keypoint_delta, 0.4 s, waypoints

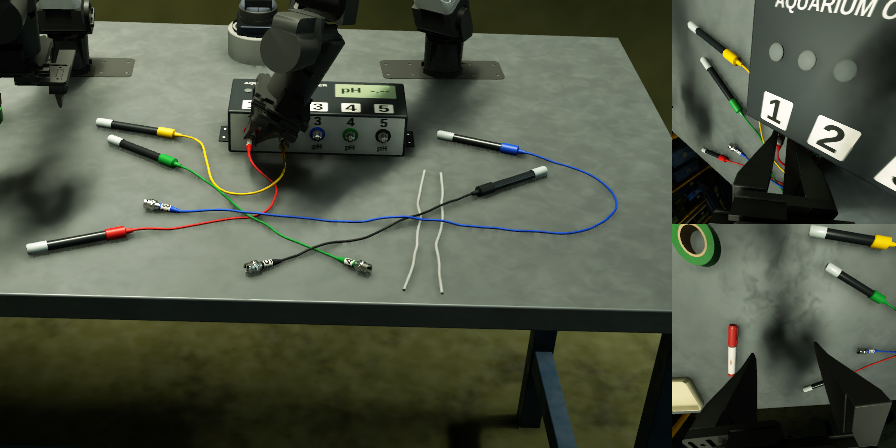R -372 664 1305, -2 100 3, 100 1 8, 75. L -87 739 1366, -48 87 -4, 87 48 3, 13. Camera 1629, 2 54 84, 100 -4 0

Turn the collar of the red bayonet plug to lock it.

R500500500 L516511501463481498477478498
